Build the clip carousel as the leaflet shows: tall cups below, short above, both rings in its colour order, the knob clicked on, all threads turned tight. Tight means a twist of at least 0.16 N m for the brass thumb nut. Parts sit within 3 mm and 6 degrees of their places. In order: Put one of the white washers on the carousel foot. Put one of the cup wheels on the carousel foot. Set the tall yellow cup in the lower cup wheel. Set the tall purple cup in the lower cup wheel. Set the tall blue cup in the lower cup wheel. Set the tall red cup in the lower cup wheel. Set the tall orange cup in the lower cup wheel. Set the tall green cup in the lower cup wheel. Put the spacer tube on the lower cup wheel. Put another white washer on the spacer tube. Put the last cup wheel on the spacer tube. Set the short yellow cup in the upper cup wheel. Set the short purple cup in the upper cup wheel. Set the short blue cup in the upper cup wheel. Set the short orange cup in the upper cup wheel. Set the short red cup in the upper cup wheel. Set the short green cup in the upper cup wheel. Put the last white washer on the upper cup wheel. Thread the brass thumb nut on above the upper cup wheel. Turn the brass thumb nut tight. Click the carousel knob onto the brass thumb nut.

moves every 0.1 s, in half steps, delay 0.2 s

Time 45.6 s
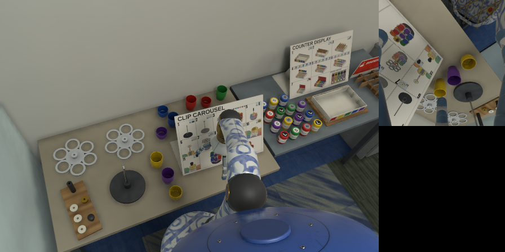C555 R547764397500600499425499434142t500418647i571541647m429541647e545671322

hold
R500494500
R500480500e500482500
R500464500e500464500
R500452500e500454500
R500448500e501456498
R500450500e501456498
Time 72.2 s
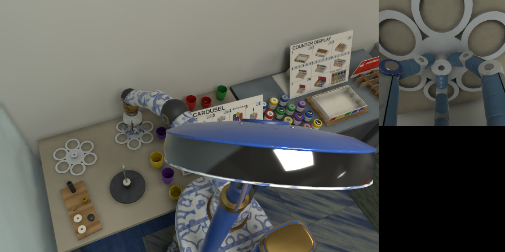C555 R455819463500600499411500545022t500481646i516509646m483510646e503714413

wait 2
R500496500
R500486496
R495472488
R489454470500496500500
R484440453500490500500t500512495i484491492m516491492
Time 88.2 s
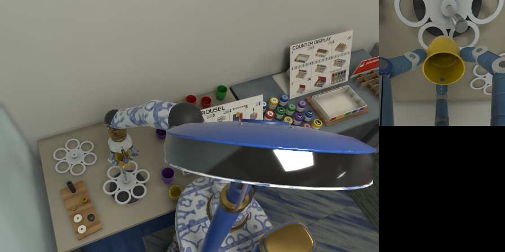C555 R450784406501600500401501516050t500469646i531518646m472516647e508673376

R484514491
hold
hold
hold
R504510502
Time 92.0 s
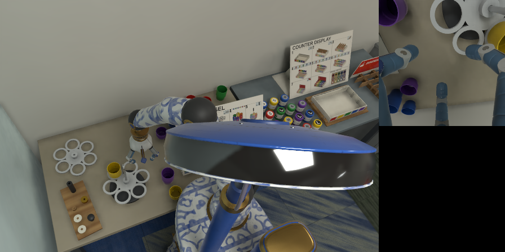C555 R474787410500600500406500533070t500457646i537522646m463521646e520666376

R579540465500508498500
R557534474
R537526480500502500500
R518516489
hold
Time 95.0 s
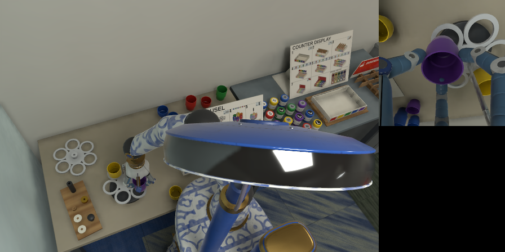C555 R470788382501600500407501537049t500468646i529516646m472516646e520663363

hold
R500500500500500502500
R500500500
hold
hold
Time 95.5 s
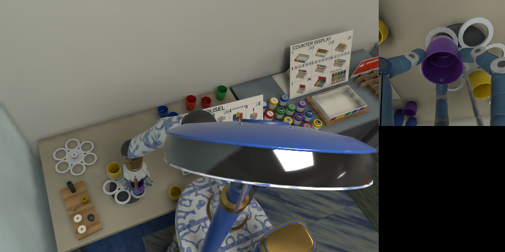C555 R468789380501600500407501537049t500468646i529516646m472516646e518664363

R502506502
R502512502498500498500
R502514502
R500512500
R500512500
R500514500
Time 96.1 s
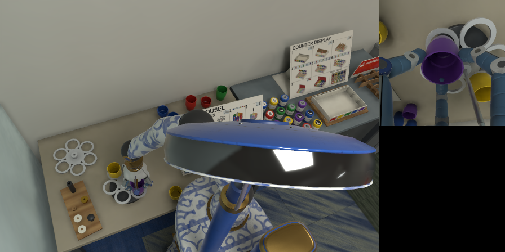C555 R469791381501600499407502537049t500468646i529516646m472516646e517665364

R500520500
R502524500
R502522500
R500520500
R500514500
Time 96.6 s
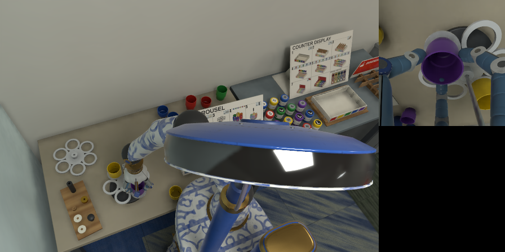C555 R469796381501600499407502537049t500468646i529516646m472516646e513667365

R500508500
R502504500
hold
hold
hold
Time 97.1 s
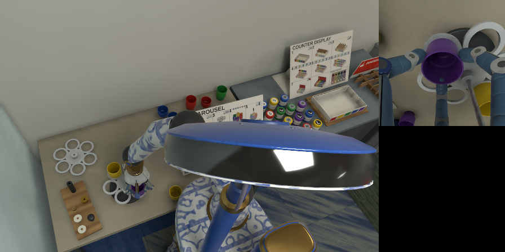C555 R469799381501600499407502537049t500468646i529516646m472516646e511669366

Rt500504499i495497499m505497499
R500500500500502500500t500499500i499500500m501500500
Ri501500500m499500500
R500496500500502500500t500499500i501501500m499501500
R500484500t500498500i502501500m498501500
R502470502t500497500i502501500m498501500
R508460510t500492500i507504500m493504500
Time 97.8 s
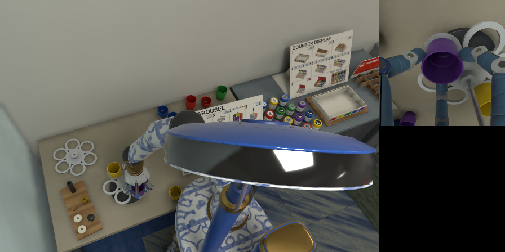C555 R469799381501600499407502538053t500466647i531517647m470517647e511669366

R517452521500502500500t500493500i506503500
R524438541500504500500t500495500
R530426557500504500500
R531420573500504500500
R528420585500506498500i500501500
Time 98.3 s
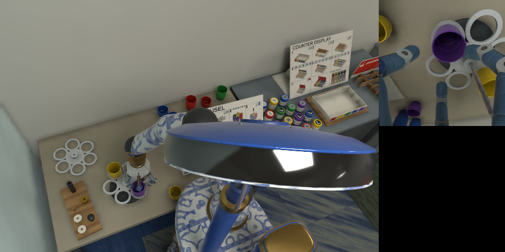C555 R472787385501600499408501539068t500458647i537521647m464521647e521663365

R522426595500508498500
R516434603500506498500
R513444612502506498500
R509456618502508500500
R505470622502508500500
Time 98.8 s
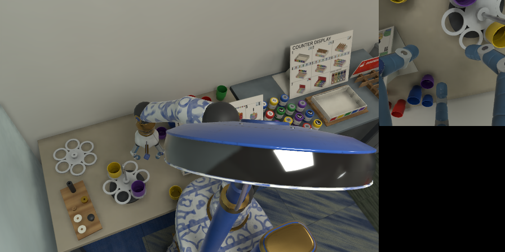C555 R478767408500600498410501544069t500457647i537521647m463521647e532659367

R505486622502508500500
R507506622502508500500
R513522622502508500500e461544568
R521540615502508500500
R527556607502508502500
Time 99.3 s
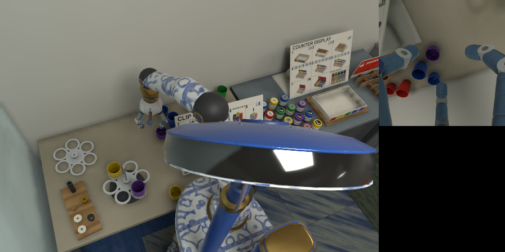C555 R480761439500600498413501550069t500457647i537522647m463521647e526666381

R536570597502508502500
R544578586502508500500
R551586574502506500500
R557590564502506502500
R556586548502506502500
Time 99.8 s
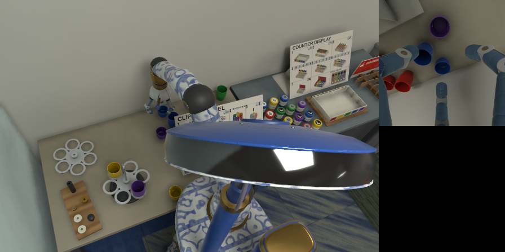C555 R488776466501600498417502556069t500457647i537522647m463521647e520680400

R547576534
R533562519504502500500
R520546509
R508524502
R502508500
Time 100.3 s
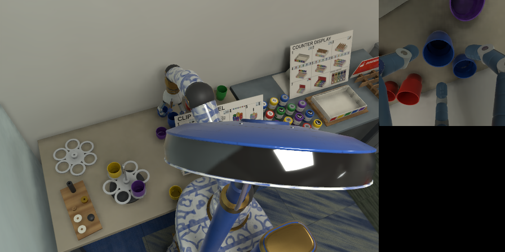C555 R501797478500600498419501559069t500457647i537522647m463521647e522691413

hold
hold
R500516500t500505500i496497500m505498500
R500532500
R500536500500498500500t500505500i496497500m505498500
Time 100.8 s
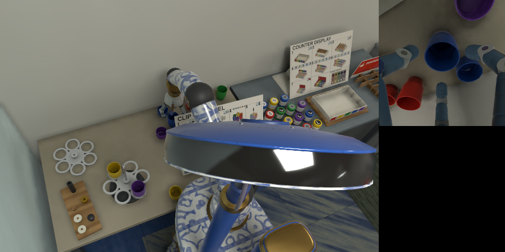C555 R502800478500600500419500559069t500458647i537522647m463521647e522692414

R500528500t500505500i496498500m504497500
R500516500t500505500i495498500m504497500
Rt500505500i495498500m504497500
R500502500500502500500t500505500i496497500m505497500
R500498498t500502499i498499499m502499499
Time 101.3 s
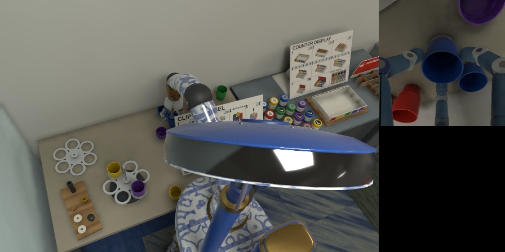C555 R502807478500600499419500559053t500466647i530518647m470517647e522696416

R500486498t500504498i494496498m506496498
R498468500t500508497i489494496m510494496
R494444496t500509497i488493496m512493496
R488422491t500509498
R475406475498498500500
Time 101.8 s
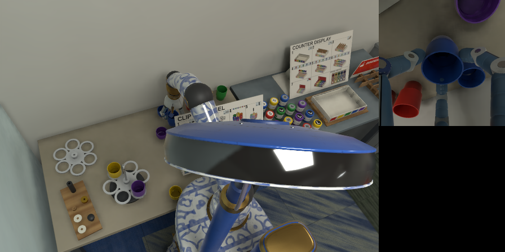C555 R502803478500600499420500559050t500468646i529517646m472516646e522694415

R460400458498496500500
R443408438500492500500
R437420423500492500500e487448430
R436436409498492500500e487452428
R436444399498490500500
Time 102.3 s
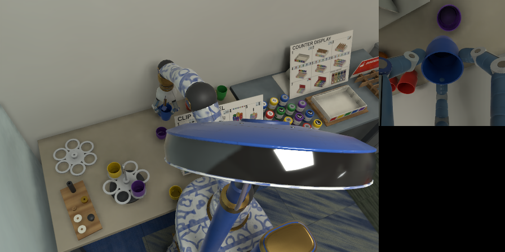C555 R492779467500600500417500556049t500468646i529517646m472516646e522681403

R441450392498490500500
R447454388498492500500
R451454384498490498500
R455454382498490498500
R461456384498490500500
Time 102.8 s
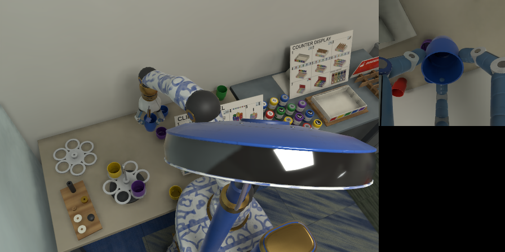C555 R476765440499600500413500550049t500468646i529517646m472516646e522668384

R465456383498490500500
R465456379498490500500
R465458377498490500500
R467464379498488498500
R467472379498488498500
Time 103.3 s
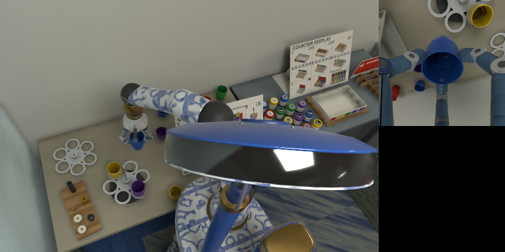C555 R467753409500600500409500541049t500468646i529517646m472516646e528660368

R467492389498488500500
R468514405498488500500
R469544427498490500500
R470572445498490500500
R474600465498492500500
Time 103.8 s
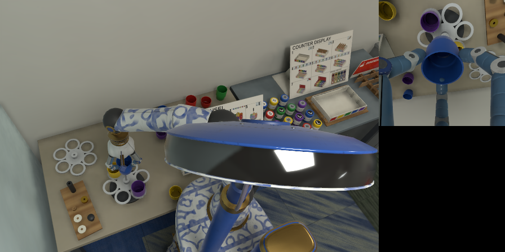C555 R458751381500600500405500531049t500468646i529517646m472516646e531658360

R481616479
R490614488500498502500
R494602494
R498578498
R500556502e470520501
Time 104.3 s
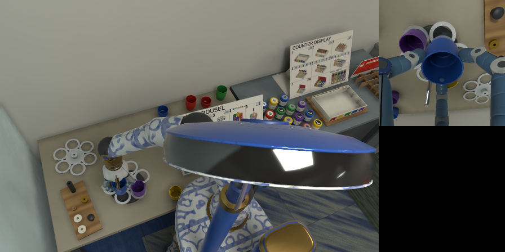C555 R453778374501600499404501527049t500468646i529517646m472516646e517664361

R502528502
R500508500
hold
hold
R502510502
R502520504498500498500
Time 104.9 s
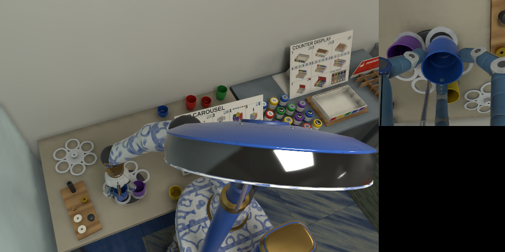C555 R453788374500600499404500527049t500468646i529517646m472516646e510669362

R502520504
R500514502
R500512498
R500514498
R500520500
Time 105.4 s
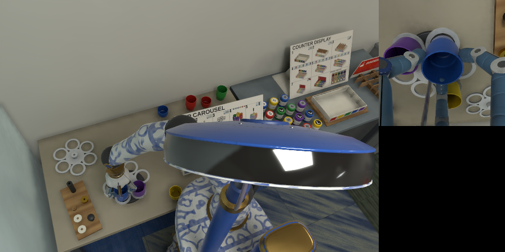C555 R453792374501600499404502527049t500468646i529517646m472516646e508670363

R500524500
R500524500
R500520500
R500514500
R500508500
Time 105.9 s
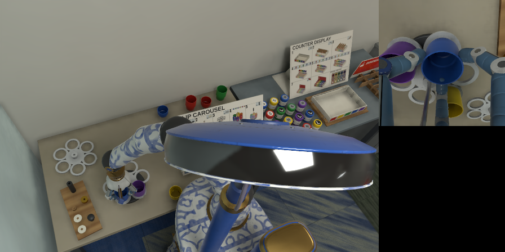C555 R453798374501600499404502527049t500468646i529517646m472516646e504673364

hold
hold
R502500500
hold
Rt500507498i491496498m508495498
Rt500502499i497499499m503498499
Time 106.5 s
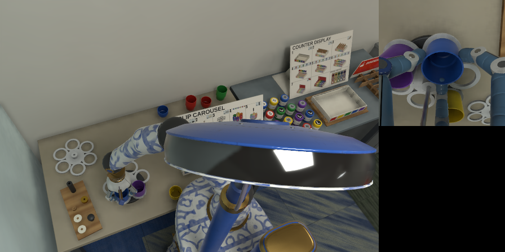C555 R453800374501600499404501527049t500468646i529517646m472516646e503674364

R500500500500502500500t500499500i501500500m499500500
Rt500499500i501500500m499501500
R500496500t500498500i501501500m499501500
R500482502t500498500i502501500m498501500
R498466504500502500500t500494500i505503500m495503500
R495452522t500492500i506504500m493504500
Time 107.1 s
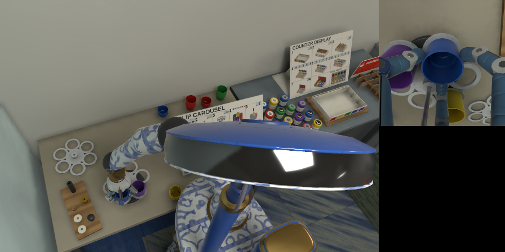C555 R453800374501600499404501528053t500466647i531518646m470517646e503674364

R492444546500504500500i505503500
R497446578500508498500
R504448604500510498500
R515458619500510500500
R527466623502510500500
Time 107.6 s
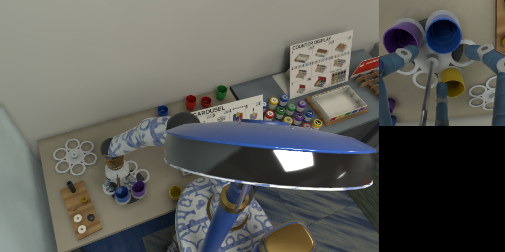C555 R452787383501600499405502531069t500457646i537521646m464521646e509670367

R539474622502510500500
R547480622502510500500
R555486622500510500500
R561490618500508500500
R567496613502508500500
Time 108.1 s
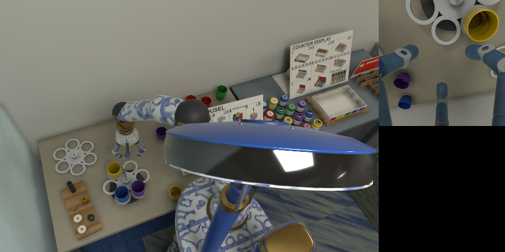C555 R460779415501600499408501540070t500457646i537522646m463521646e515670378

R571498611502510500500
R575502609502510500500
R577508609502508500500e514522549
R577510607502508500500e514526551
R579514605502510500500e518530555
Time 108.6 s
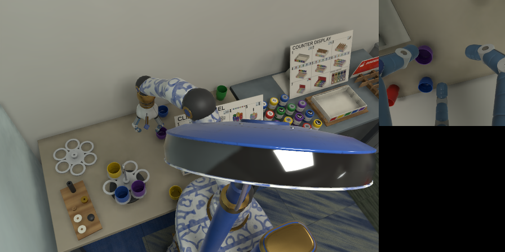C555 R477778445500600498412501547070t500457646i537522646m463522646e520673391

R582518603502510500500e523536561
R582522601500508500500e523542563
R580528601502508500500
R580534601502510500500
R580538599502510502500
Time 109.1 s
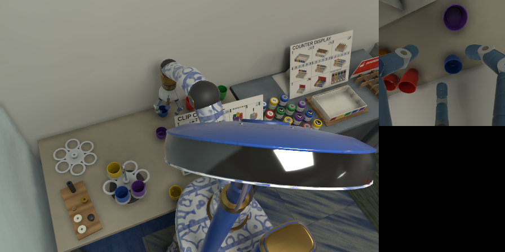C555 R498782473500600498416501554070t500457646i537522646m463522646e525682407

R576542595502510502500
R566548587502510500500
R553550578502508500500
R536546557502506500500
R522536535
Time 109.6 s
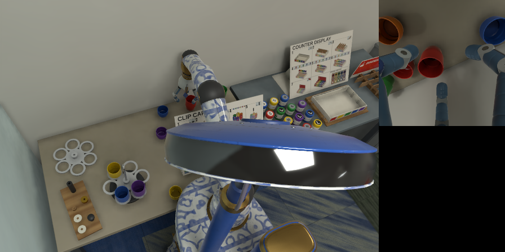C555 R518792498500600498421501561070t500457646i537522646m463522646e534702424

R509520516504502500500
hold
hold
hold
R498516500t500503500i498499500m502499500
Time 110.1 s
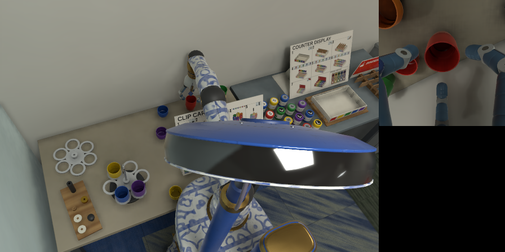C555 R524800507500600499423500563070t500457646i537522646m463522646e537714430

R498532500t500505500i496497500m504497500
R498536500500498500500t500505500
R500528500t500505500i496497500m504497500
R500516500t500505500i496498500m504498500
Rt500505500i496498500m504498500
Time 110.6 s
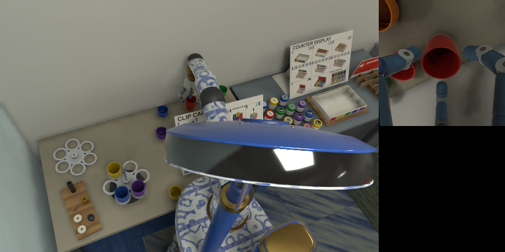C555 R524805507500600499422500563062t500461647i534520646m466519647e537717431

R500500500500502500500t500505500i496498500m504498500
R500498500t500505500i496498500m504498500
R496488496t500501500i499499500m501499500
R490474490t500504498i495497498m506497498
R477460477500498500500t500507498i490494497m510494497
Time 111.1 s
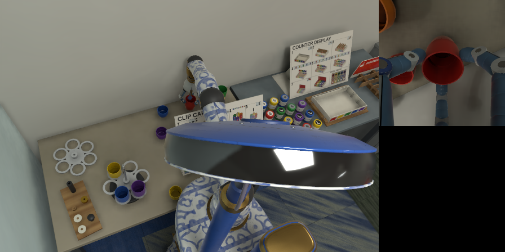C555 R524807507500600499423500563051t500468647i530517647m470517647e537718431

R462452464500496500500t500509497i488493496m512493496
R446442446500494500500
R435436433498494500500
R429432425498492500500
R429434421498492500500
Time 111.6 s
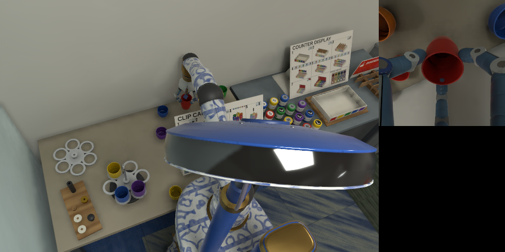C555 R516797499499600500421500561049t500468646i529517646m471517646e532704425

R430434417498492500500
R434436415498492500500
R438436413498490500500
R440436408498490500500
R444438404498488500500
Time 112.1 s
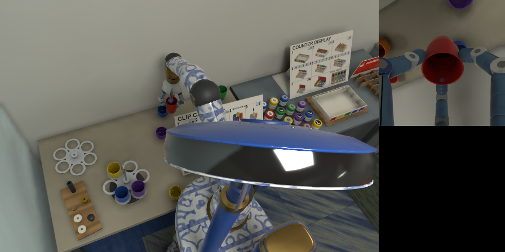C555 R498780478499600500417499556049t500469646i529517646m471517646e526684409

R448442402498488498500
R454446398498488498500
R457452394498488500500
R463462387498486500500
R469472381498486500500
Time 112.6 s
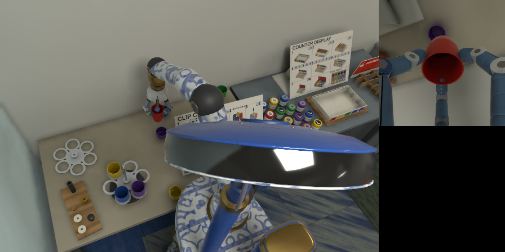C555 R484764453500600500412500547049t500469646i529517646m471517646e526670391

R473486381498486500500
R475500379498486498500
R477522383498486498500
R477544389498488500500
R480568405498490500500
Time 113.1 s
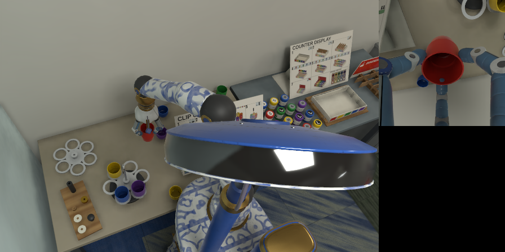C555 R476759422500600500406500535049t500469646i529517646m471517646e531661373

R483586423498492500500e466512491
R486592447498494500500
R491586468
R495568484
R500548494
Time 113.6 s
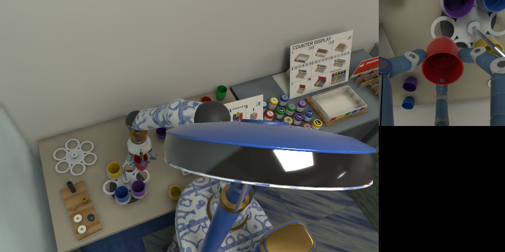C555 R471777399500600499404501527049t500469646i529517646m471517646e525662369

R502524498
R500508500
hold
hold
R502508502
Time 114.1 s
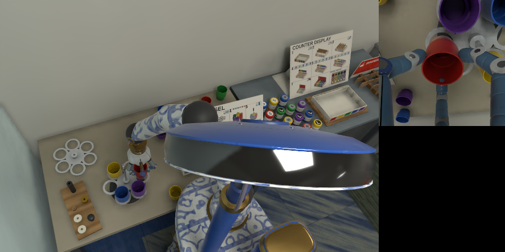C555 R470789397500600499404501527049t500469646i529517646m471517646e519666372

R504516502
R504518502
R500514500
R500512500
R500512500502500500500
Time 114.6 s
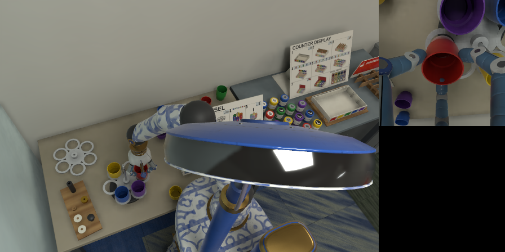C555 R471792398500600499404500527049t500469646i529517646m471517646e518667373

R502518500
R500524500
R500524500
R500520500
R502514500
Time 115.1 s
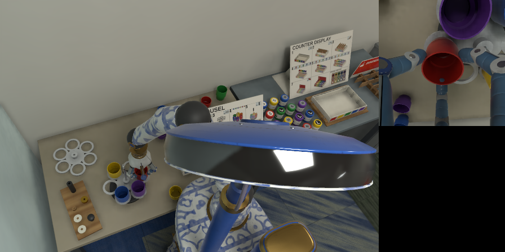C555 R471797398500600500404500527049t500469646i529517646m471517646e515669374

R500510500
R500504500
hold
hold
Rt500504499i495497498m505496498
